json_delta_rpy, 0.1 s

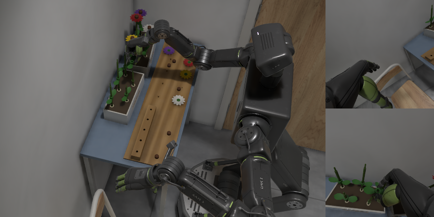R 597 -176 991, 8 31 -95, 96 -27 -1, 5, tips 15 31 124, 16 59 126, 7 44 68, -10 41 60, -21 40 55. L 382 448 1071, 0 0 -100, -100 0 0, 96, tips 15 12 123, 21 -106 124, 4 -106 125, -13 -107 122, -28 -104 102. Base. Camera 221 992 2254, 11 -60 -80, -97 -25 5

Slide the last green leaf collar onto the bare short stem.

{"right": {"grip": 0.00}}
